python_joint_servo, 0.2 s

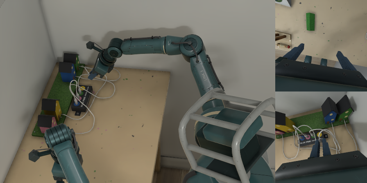R joints -46 118 30 72 115 -43 -3, 587 -540 908, 58 -3 -81, -1 -100 3, 11. L joints 124 9 -104 66 -57 97 -125, 495 26 1041, 0 0 -100, 0 -100 0, 110. Torso joints 259. Base. Camera 132 637 2134, 15 -66 -73, -99 -16 -5
right.servo_j([-0.800, 2.055, 0.519, 1.257, 2.002, -0.743, -0.052])
right.gripper.move(0.011)
left.servo_j([2.160, 0.158, -1.814, 1.147, -0.987, 1.691, -2.189])
left.gripper.move(0.110)
torso.move(0.259)
base.move(0.000, 0.000, 0.000)

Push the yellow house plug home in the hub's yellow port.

right.servo_j([-0.910, 2.058, 0.547, 1.265, 1.979, -0.498, -0.013])
right.gripper.move(0.000)
